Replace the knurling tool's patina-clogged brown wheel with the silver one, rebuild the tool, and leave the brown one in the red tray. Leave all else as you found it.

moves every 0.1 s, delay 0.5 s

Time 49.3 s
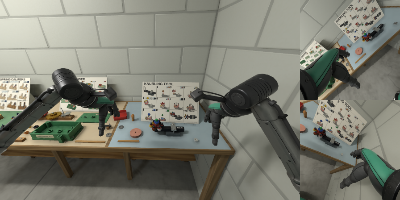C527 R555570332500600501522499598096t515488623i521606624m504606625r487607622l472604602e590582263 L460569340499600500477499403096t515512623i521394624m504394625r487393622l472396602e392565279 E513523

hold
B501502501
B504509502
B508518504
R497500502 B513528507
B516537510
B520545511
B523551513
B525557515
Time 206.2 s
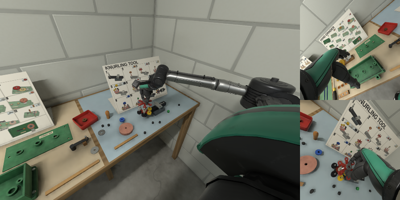C537 R497595375500600500450500586012t515528625i515564625m507545563r490543557l478542551e588544320 L387565267500600499561499421096t515512623i521394624m504394625r487393622l472396602e392561176 E462534

R500507500
R500507500
R500507501
R500507501
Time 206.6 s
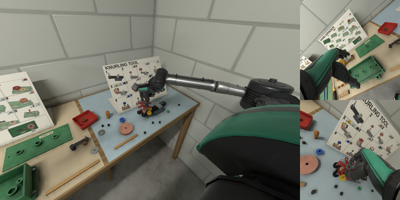C537 R496599374499600500450500587012t515528625i515564625m507545563r490543557l478542551e588545320 L387565267500600499561499421096t515512623i521394624m504394625r488393622l472396602e392561176 E462534

R500507500
R500506499
R500506499
hold
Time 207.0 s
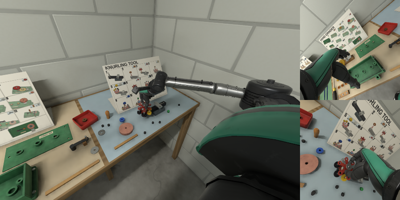C537 R496602374499600500450500587012t515528625i515564625m507545563r490543557l478542551e588545320 L387565267500600499561499421096t515512623i521394624m504394625r487393622l472396602e392561176 E462534

R500501500
hold
hold
R500501500
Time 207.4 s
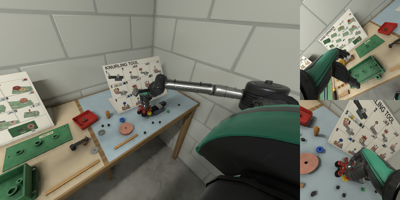C537 R496605374499600500450500587012t515528625i515564625m507545563r490543557l478542551e588547320 L387565267500600499561499421096t515512623i521394624m504394625r487393622l472396602e392561176 E462534

R500503500
R500503500
R500502500t500507498i501494498r500500499
Rt500502500i500498500
Rt500499500i500501500r500500501
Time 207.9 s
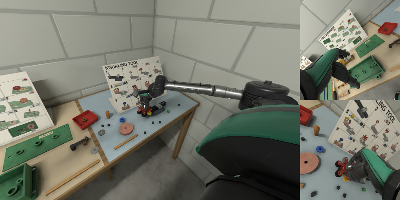C537 R496606374499600500450500587012t515528625i515564625m507545563r490543557l478542551e588547320 L387565267500600499561499421096t515512623i521394624m504394625r487393622l472396602e392561176 E462534

Rt500499500i500501500r500500501
Rt500498500i500502500
Rt500498500i500502500
Rt500495500i500505500m500500502r500500501l500499501
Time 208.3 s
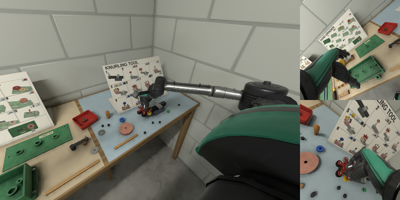C537 R496607374499600500450500587012t515528625i515564625m507545563r490543556l478542551e587547321 L387565267500600499561499421096t515512623i521394624m504394625r487393622l472396602e392561176 E462534

Rt500494500i500506500m500499505r500500503l500500503
Rt500496500m500500506r500498506l500498505
Rm499500506l500499503
Rm499500505r500500503l501498504
Rm500500502r500500502
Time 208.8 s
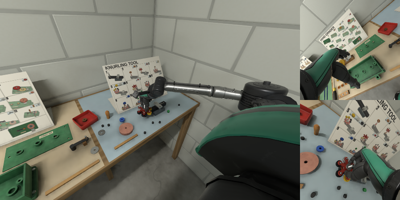C537 R496607374499600500450500587016t515525625i515567626m507545563r490543557l478542551e587547321 L387565267500600499561499421096t515512623i521394624m504394625r487393622l472396602e392561176 E462534

Rm500500502r500500502l501499503
Rm500500502
Rr500499501
Rr500499501
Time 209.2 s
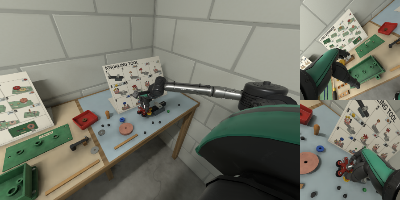C537 R496607374499600500450500587023t515520625i515573626m506544570r490541563l478540556e587547321 L387565267500600499561499421096t515512623i521394624m504394625r487393622l472396602e392561176 E462534

Rm500500501
R500498500t500499500i500502500
R498491499500499499500t500497500i500503500
R494484498500496500500
R490485497500490500500
R488492497500484500500
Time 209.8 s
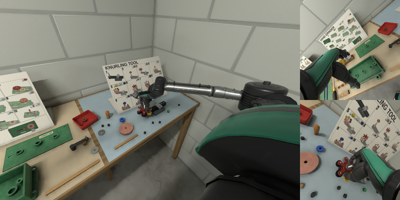C537 R496607374499600500450500587024t515520625i515573626m506544574r490540566l479539559e587547321 L387565267500600499561499421096t515512623i521394624m504394625r487393622l472396602e392561176 E462534

R486497497500481500500
R484499497500481500500
R483499496500481501500
R484499496500481501500
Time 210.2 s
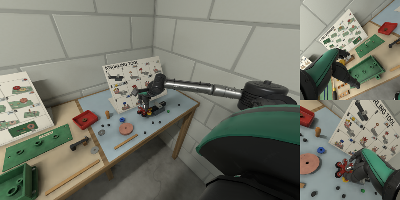C537 R494603374500600500445500584028t514517625i515576626m506544574r490540566l479539559e587547321 L387565267500600499561499421096t515512623i521394624m504394625r487393622l472396602e392561176 E462534

R484500495500481501500
R483500495500481500500
R483500496500481500500
R484499496500481500500e486504507
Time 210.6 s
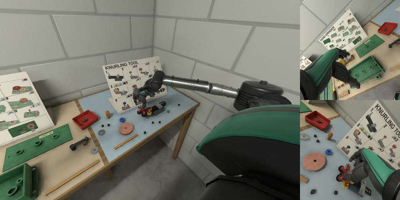C537 R488602372500600500425500566028t514517625i515576626m506544574r490540566l479539559e584548322 L387565267500600499561499421096t515512623i521394624m504394625r487393622l472396602e392561176 E462534

R484499496500481501500e486503507
R484500496500480501500e484504507
R484501496500481500500
R485500496500481500500
